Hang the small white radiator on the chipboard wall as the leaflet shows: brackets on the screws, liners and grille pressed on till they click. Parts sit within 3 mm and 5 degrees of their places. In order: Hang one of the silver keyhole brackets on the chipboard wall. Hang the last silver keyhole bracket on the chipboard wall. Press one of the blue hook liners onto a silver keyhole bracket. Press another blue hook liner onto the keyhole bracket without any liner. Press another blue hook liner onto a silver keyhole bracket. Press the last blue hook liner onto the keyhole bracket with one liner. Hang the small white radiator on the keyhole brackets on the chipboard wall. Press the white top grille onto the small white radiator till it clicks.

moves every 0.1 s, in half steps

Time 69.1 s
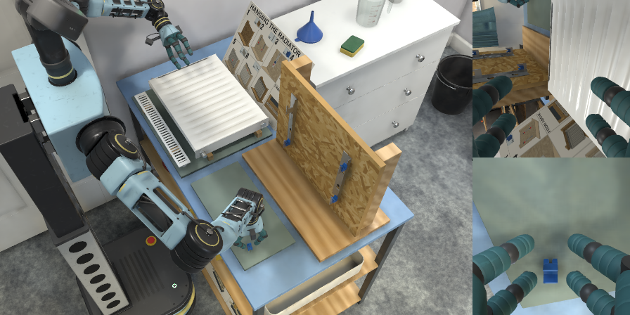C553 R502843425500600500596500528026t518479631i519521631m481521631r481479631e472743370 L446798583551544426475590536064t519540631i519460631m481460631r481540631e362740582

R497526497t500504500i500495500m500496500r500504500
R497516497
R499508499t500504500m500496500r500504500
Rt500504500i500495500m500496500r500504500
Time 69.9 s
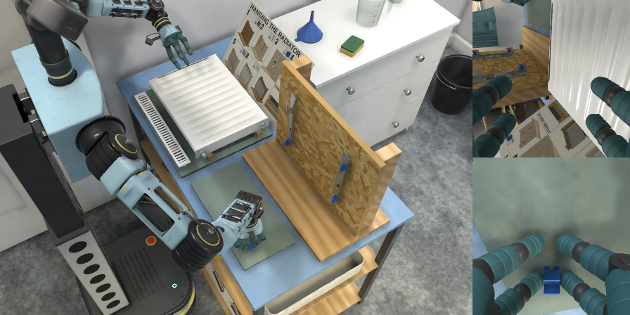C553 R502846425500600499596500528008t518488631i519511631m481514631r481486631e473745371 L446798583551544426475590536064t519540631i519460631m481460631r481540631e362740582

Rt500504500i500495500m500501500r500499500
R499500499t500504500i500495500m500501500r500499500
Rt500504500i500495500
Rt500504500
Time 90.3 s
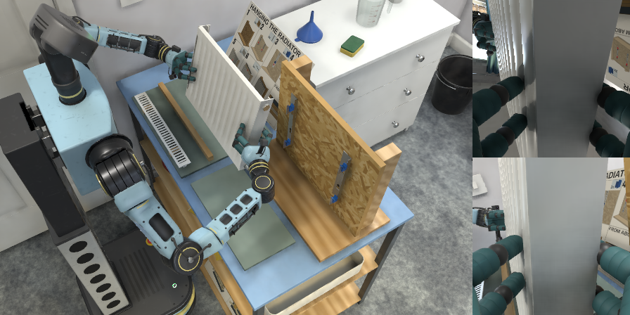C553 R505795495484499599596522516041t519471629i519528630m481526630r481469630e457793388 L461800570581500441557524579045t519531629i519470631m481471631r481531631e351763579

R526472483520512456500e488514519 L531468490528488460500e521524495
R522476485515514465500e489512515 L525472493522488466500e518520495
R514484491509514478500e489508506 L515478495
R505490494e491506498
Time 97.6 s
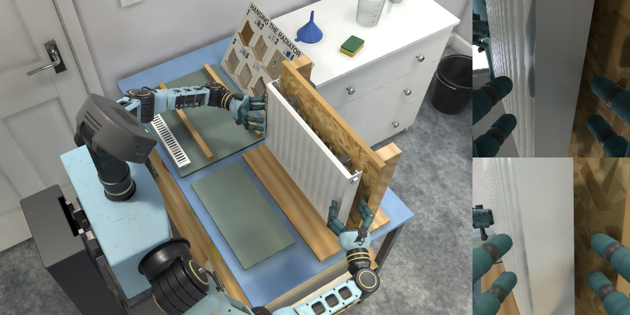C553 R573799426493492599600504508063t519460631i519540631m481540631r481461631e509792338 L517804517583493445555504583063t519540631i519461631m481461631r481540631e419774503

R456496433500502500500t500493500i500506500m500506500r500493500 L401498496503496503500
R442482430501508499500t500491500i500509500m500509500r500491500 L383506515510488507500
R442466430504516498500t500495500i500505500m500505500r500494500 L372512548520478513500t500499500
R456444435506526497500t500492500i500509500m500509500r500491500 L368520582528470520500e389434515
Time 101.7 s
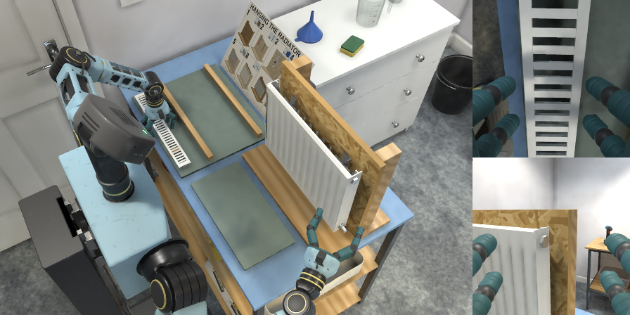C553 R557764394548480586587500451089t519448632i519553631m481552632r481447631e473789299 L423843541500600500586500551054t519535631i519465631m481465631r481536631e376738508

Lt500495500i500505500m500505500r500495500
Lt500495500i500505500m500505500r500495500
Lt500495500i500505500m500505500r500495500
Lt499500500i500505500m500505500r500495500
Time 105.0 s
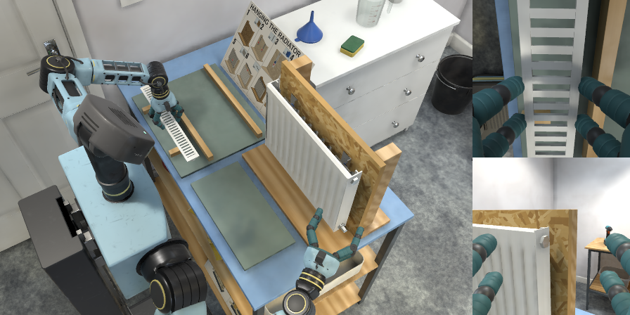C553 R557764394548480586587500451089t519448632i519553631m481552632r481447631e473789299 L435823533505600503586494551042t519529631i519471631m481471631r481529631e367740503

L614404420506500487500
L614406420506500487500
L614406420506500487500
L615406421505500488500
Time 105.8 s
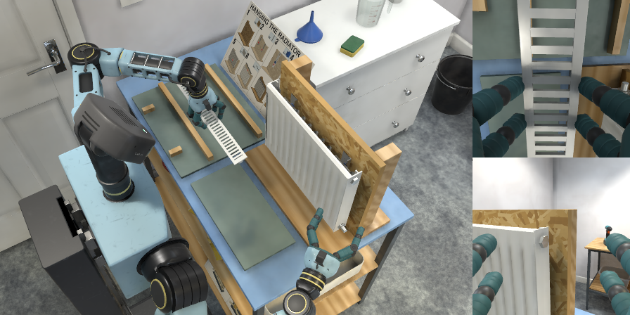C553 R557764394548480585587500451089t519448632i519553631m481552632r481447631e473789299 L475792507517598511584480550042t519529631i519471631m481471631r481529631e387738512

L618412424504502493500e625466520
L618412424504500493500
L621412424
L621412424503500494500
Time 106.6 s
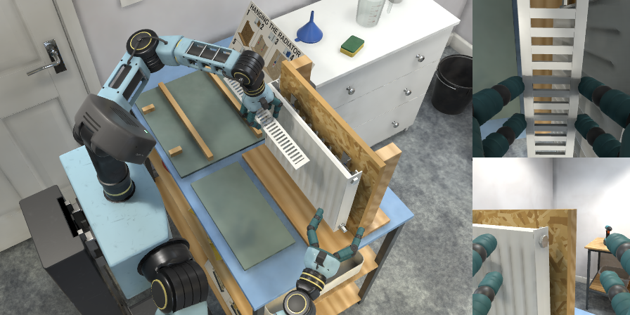C553 R557764394548480585587500451089t519448632i519553631m481552632r481447631e473789299 L517763482520597513584476549042t519529631i519471631m481471631r481529631e434723507

L620416428
L615432437500500497500
L604454454499500499500
L592482473497500503500
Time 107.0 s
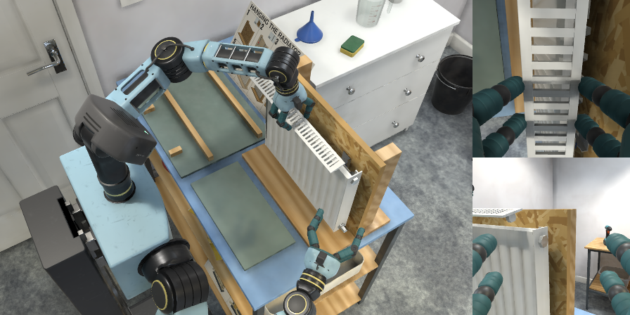C553 R558765394548480585587500451089t519448632i519553631m481552632r481447631e473789299 L536752472520597513584477549042t519529631i519471631m481471631r481529631e453717491

L580504492495500506500
L558514502495500506500
L533512506
hold
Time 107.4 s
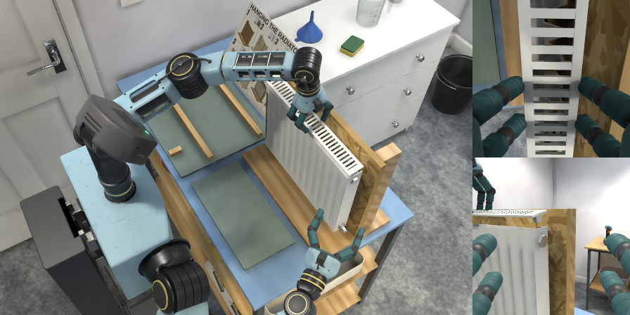C553 R558765394548480585587500451089t519448632i519553631m481552632r481447631e473789299 L546754471515598510585482550042t519529631i519471631m481471631r481529631e463718477

hold
hold
hold
hold
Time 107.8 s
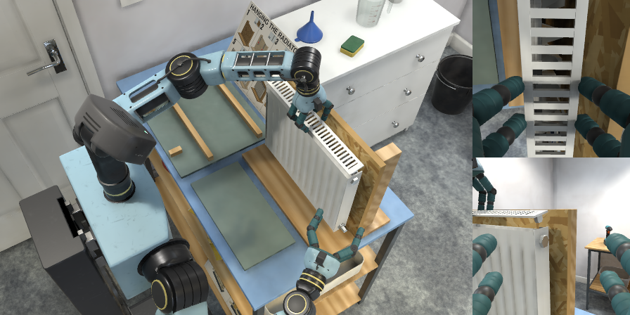C553 R557764394548480586587500451089t519448632i519553631m481552632r481447631e473789299 L546754471516598510584481550042t519529631i519471631m481471631r481529631e463718477

L496500502
L493500505
hold
hold
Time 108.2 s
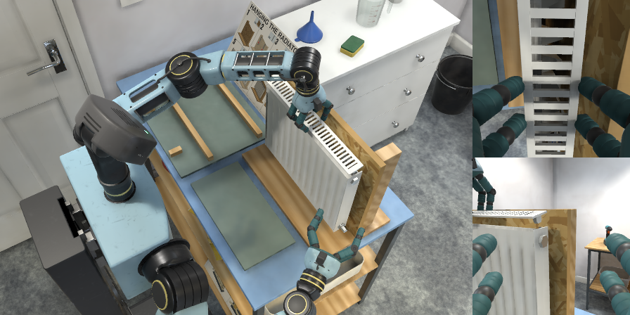C553 R557764394548480586587500451089t519448632i519553631m481552632r481447631e473789299 L546754472516598510584481550042t519529631i519471631m481471631r481529631e463718478

hold
hold
hold
L499502504500502503500
L499506507499502504500
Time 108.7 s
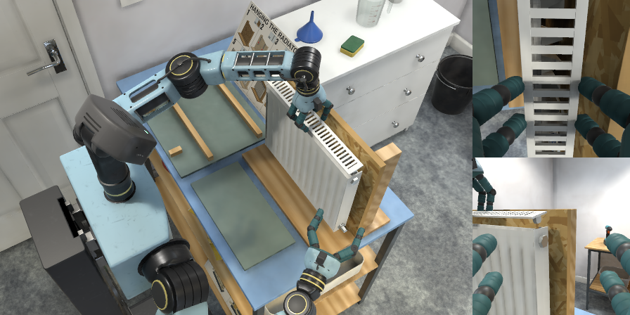C553 R557764394548480585587500451089t519448632i519553631m481552632r481447631e473789299 L546754472516598510585482550042t519529631i519471631m481471631r481529631e463718478

L502512507
L500516503497500503500
L500520503
L497520503499500501500
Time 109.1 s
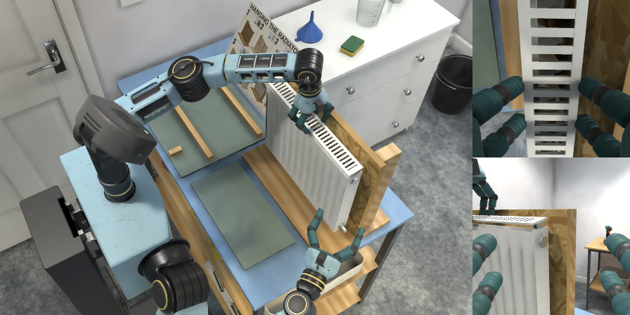C553 R558765394548480586587500451089t519448632i519553631m481552632r481447631e473789299 L547757473514599509585484550042t519529631i519471631m481471631r481529631e465719476

L496514502
hold
hold
hold
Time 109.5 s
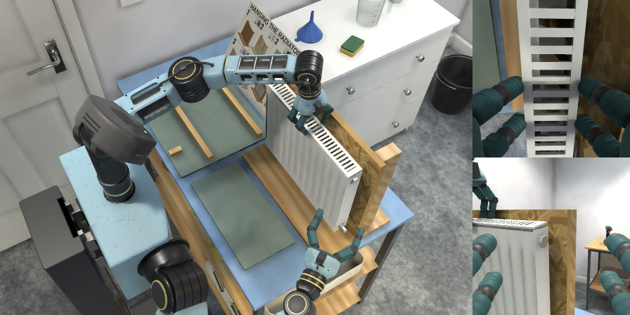C553 R557764394548480586587500451089t519448632i519553631m481552632r481447631e473789299 L547759473513599508585484550042t519529631i519471631m481471631r481529631e465720476

L499500501500500500500
hold
hold
hold
L496500502t500495499i500507499m500507499r500493499
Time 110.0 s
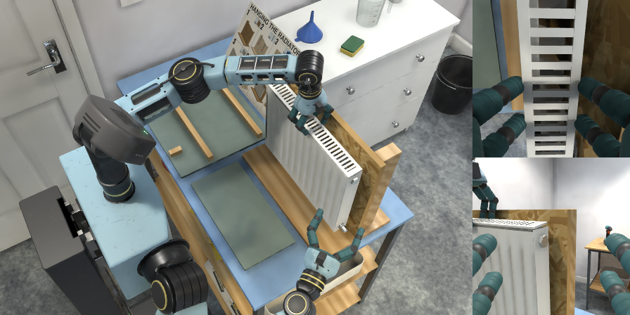C553 R557764394548480586587500451089t519448632i519553631m481552632r481447631e473789299 L547759473513599508585485550042t519529631i519471631m481471631r481529631e465720476

L494500500t500498500i500503500m500502500r500498500
Lt500501500i500499500m500499500r500501500
L496496502t500503500i500497500m500497500r500503500
L494480500t500505500i500495500m500495500r500505500
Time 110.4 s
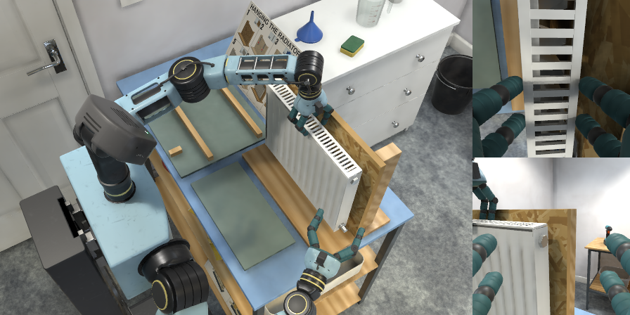C553 R558765394548480586587500451089t519448632i519553631m481552632r481447631e473789299 L547759473513599508586485550045t519530631i519470631m481469631r481530631e465720476

L494464500t500505500i500494500m500494500r500505500
L496466499i500496500m500496500
L496480499m500498500
hold
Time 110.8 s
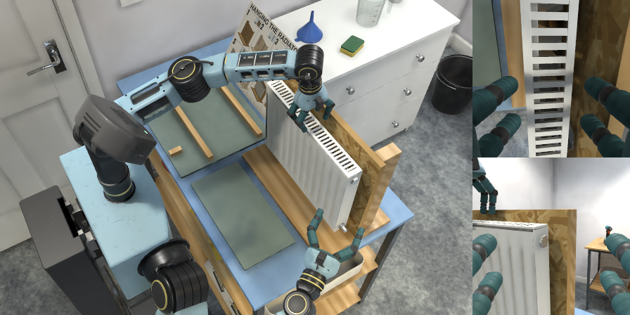C553 R557764394548480585587500451089t519448632i519553631m481552632r481447631e473789299 L547754472513599508585485550054t519535631i519465631m481465631r481535631e465718475

hold
hold
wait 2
L494498500
hold
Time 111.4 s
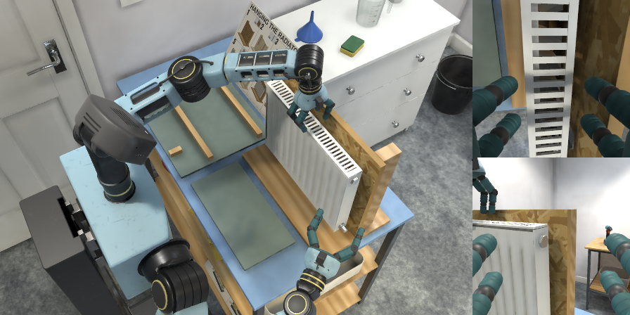C553 R557764394548480586587500451089t519448632i519553631m481552632r481447631e473789299 L546754472513599509585484550054t519535631i519465631m481465631r481535631e465718475

L494498500
hold
hold
L504496504501500496500t500495500i500505500m500505500r500495500
L510494507504500493500
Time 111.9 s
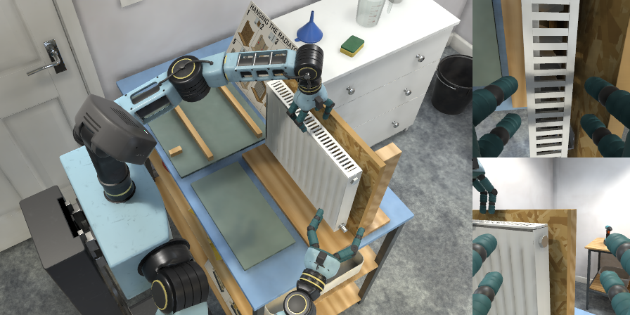C553 R557764394548480586587500451089t519448632i519553631m481552632r481447631e473789299 L546754473513599509585484550053t519534631i519465631m481465631r481534631e465718475

L509494508t500495500i500505500m500505500r500495500
L503498506t500495500i500505500m500505500r500495500
L497508503t500495500i500505500m500505500r500495500
L496516502t500494500i500506500m500506500r500494500
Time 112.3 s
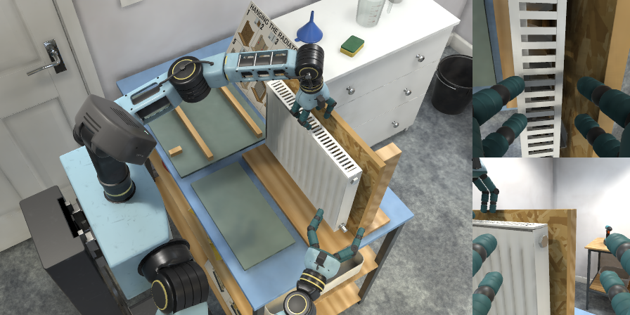C553 R558765394548480586587500451089t519448632i519553631m481552632r481447631e473789299 L548753473516598510585481549041t519528631i519471631m481471631r481529631e465718474

L496518502t500494500i500506500m500506500r500494500
L497514500t500494500i500506500m500506500r500494500
L497510500t500494500i500506500m500506500r500494500
L497512500t500494500i500506500m500506500r500494500
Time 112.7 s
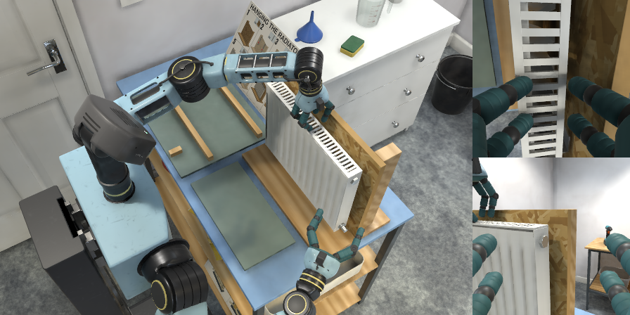C553 R557764394548480586587500451089t519448632i519553631m481552632r481447631e473789299 L548756473516598510585481549027t519521631i519478631m481477631r481522631e465719475

Lt500494500i500506500r500494500
L502508504t500494500i500506500m500505500r500494500
L503492506t500494500i500506500m500505500r500494500
L503478506t500494500i500506500m500505500r500494500
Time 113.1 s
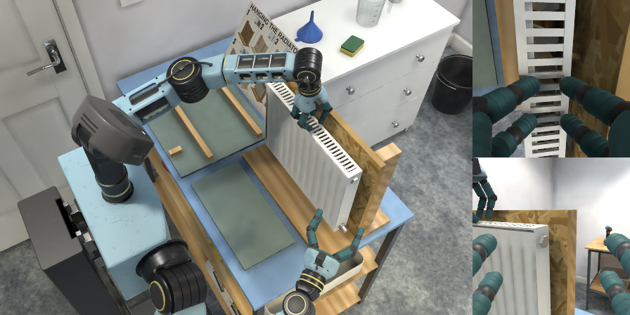C553 R557764394548480585587500451089t519448632i519553631m481552632r481447631e473790299 L548756473516598510585482549013t519513631i519484631m481480631r481515631e465719475

L500474503t500494500i500506500m500505500r500494500
Lt500494500i500506500m500505500r500494500
Lt500494500i500506500m500505500r500494500
Li500506500m500505500r500494500
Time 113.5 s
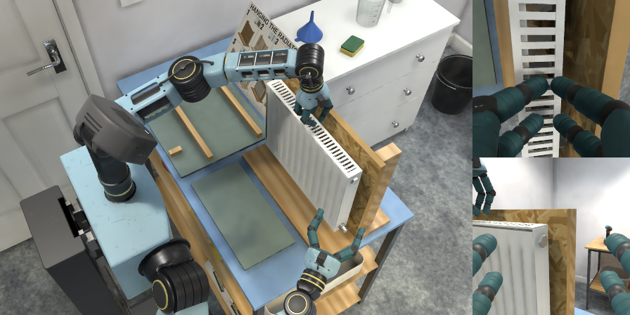C553 R557764394548480586587500451089t519448632i519553631m481552632r481447631e473789299 L548753473516598510585481549000t519506632i519490631m481486631r481509632e465718474

Li500505500m500505500
L499500501m500505500
Li500504499m500505500
L483488492501500496500t500505499i500497499m500499500r500506500
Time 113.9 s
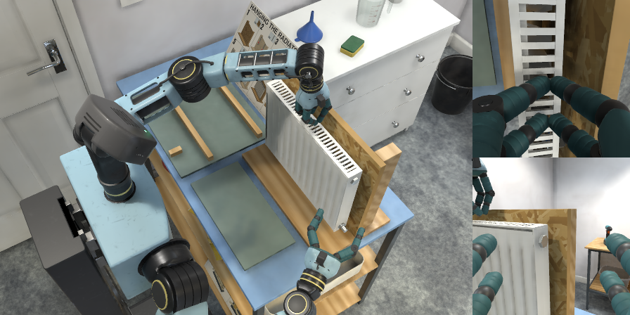C553 R558765394548480586587500451089t519448632i519553631m481552632r481447631e473789299 L548753473516598510585481549000t519506632i519492632m481491631r481505632e465718474

L452468478504500490500r500506499
L418456468509500484500t500510499i500492499m500492500r500510499
L385460466510500480500t500519500i500481500m500481500r500519500
L367468468510500480500t500509500i500491500m500491500r500509500
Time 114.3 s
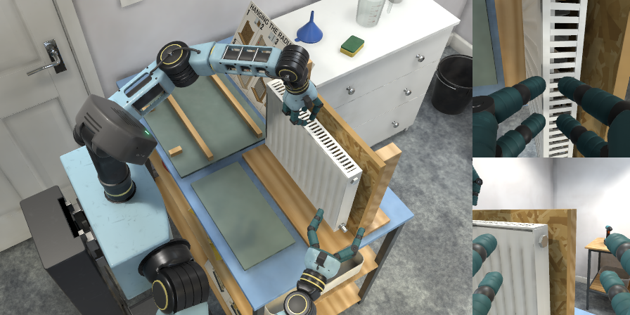C553 R557765394548480586587500451089t519448632i519553631m481552632r481447631e473789299 L538747469524596515583472548015t519516631i519485632m481484632r481515631e455714487

L358476468510500480500t500516500i500483500m500483500r500517500
L383482474508500485500t500522499i500477499m500477499r500523499
L427492482t500530500i500469500m500470500r500531500
Li500476499m500476499
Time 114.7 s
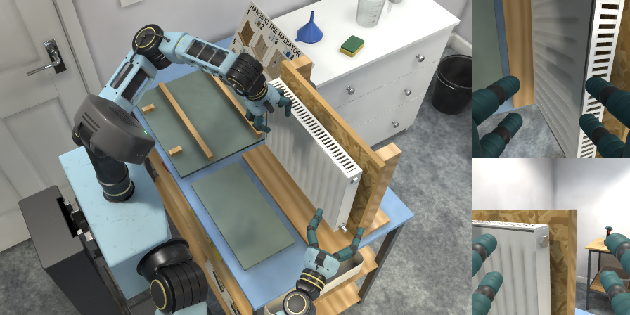C553 R557764394548480586587500451089t519448632i519553631m481552632r481447631e473790299 L518743465535591520579460546063t519541631i519462632m481461632r481538632e441712499

L493500499500500503500
Lr500506499
hold
hold
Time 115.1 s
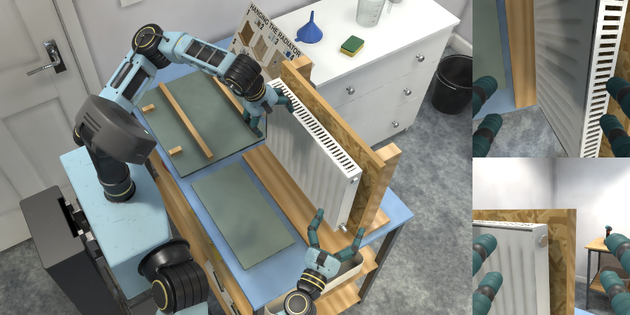C553 R558765394548480586587500451089t519448632i519553631m481552632r481447631e473789299 L518744465534592520579461546089t519553631i519448631m481447631r481553631e441712499

L496498499
hold
hold
L497500500
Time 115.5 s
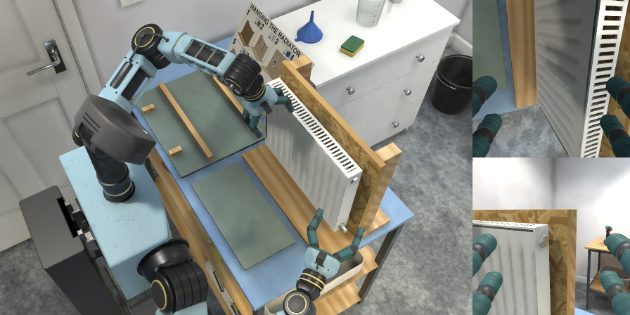C553 R557764394548480586587500451089t519448632i519553631m481552632r481447631e473789299 L518744464534592520579461546089t519553631i519448631m481447631r481553631e441712499

hold
hold
hold
hold
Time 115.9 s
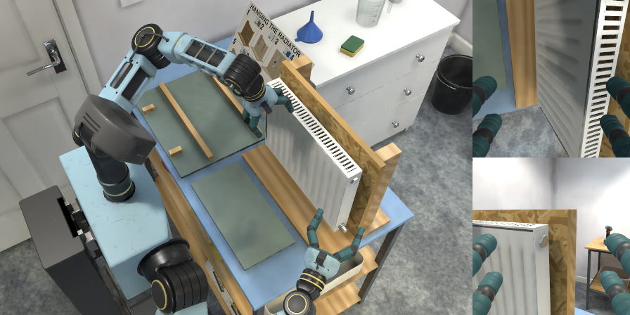C553 R557764394548480586587500451089t519448632i519553631m481552632r481447631e473789299 L518744464534592520579461546089t519553631i519448631m481447631r481553631e441712499

hold
hold
hold
hold
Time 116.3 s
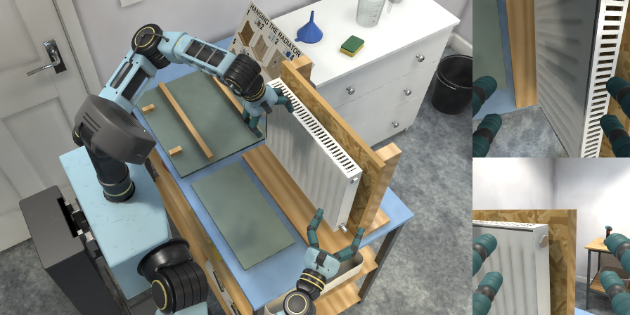C553 R557764394548480586587500451089t519448632i519553631m481552632r481447631e473789299 L518744464534592520579461546089t519553631i519448631m481447631r481553631e441712499

done
